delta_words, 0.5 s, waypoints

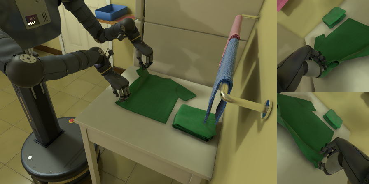R -62 573 707, 0 100 -1, 94 0 -35, 21, tips 13 29 123, 23 66 128, 4 64 125, -12 64 122, -28 67 109. L 44 518 895, 0 100 0, -88 0 48, 0, tips 16 -46 121, 23 -58 125, 5 -56 124, -12 -53 122, -27 -55 109. Base. Camera 1422, 2 61 79, 100 -4 0

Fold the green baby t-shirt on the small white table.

R left 8 up 2 away 7 tipaway 0 open 14t501493502i499506498m500508500r500508500l500508500 L right 27 up 5 near 13 tipaway 0t503476486i497518492m500506497r500500500l500499500
